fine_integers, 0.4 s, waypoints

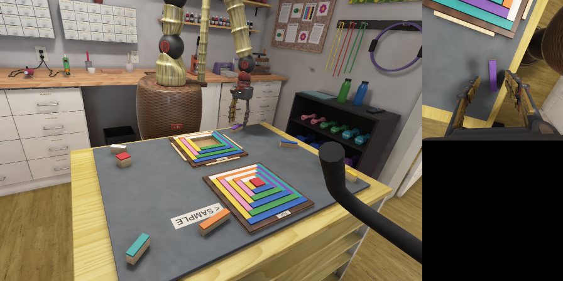R 309 299 928, 1 0 -100, -86 -52 -1, 65. Base. Camera 1253 -233 1322, -83 34 -44, 34 94 9
30890,29864,92818,-27314,15449,-90,6464,0,0,0

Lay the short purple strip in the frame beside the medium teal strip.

30737,29916,91128,-27265,15562,-35,2466,34,-72,-1
